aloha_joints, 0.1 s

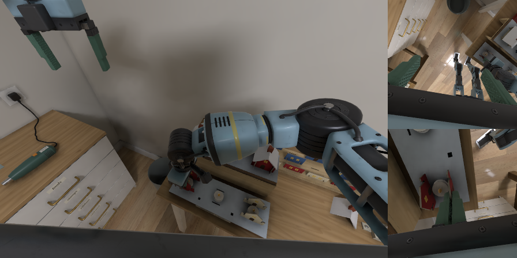R joints 98 4 -108 95 -97 72 25, 372 49 886, -1 1 -100, -93 37 1, 2. L joints -17 145 41 88 135 -87 31, 471 287 1261, 1 0 -100, 0 -100 0, 110. Torso joints 490. Base. Camera 129 4 1415, 69 3 -72, 5 -100 0
[-0.302, 2.534, 0.707, 1.530, 2.352, -1.515, 0.537, 1.00, 1.715, 0.066, -1.879, 1.651, -1.697, 1.260, 0.429, 0.02, 0.490, 0.000, 0.000, 0.000]

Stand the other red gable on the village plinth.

[-0.302, 2.535, 0.707, 1.530, 2.352, -1.515, 0.537, 1.00, 1.715, 0.070, -1.881, 1.653, -1.700, 1.260, 0.428, 0.00, 0.490, 0.000, 0.000, 0.000]
